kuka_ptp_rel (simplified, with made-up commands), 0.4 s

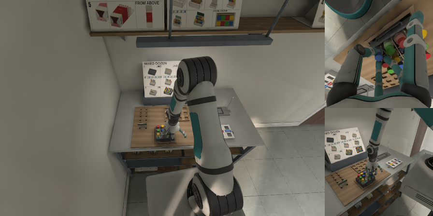R joints -3 43 120 -3 16 14, 493 21 88, 2 -2 -100, 99 -12 2, 26, tips 0 -21 147, 98 -32 141, 12 17 146, -13 17 147, -95 -31 142. Torso joints 869. Base. Camera 19 174 961, 63 -11 -76, -17 -99 0

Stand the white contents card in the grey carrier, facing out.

PTP_REL {A1 -3.03, A2 -3.95, A3 -1.32, A4 0.62, A5 5.33, A6 2.35}
GRIP(15.3)
SET_thumb({thumb_x 0.0, thumb_y 5.1, thumb_z 0.0})
SET_index({index_x 12.4, index_y -2.9, index_z -9.8})
SET_middle({middle_x -3.1, middle_y -4.3, middle_z 0.0})
SET_ring({ring_x 3.8, ring_y -4.9, ring_z 0.0})
SET_little({little_x -16.3, little_y -4.6, little_z -11.9})
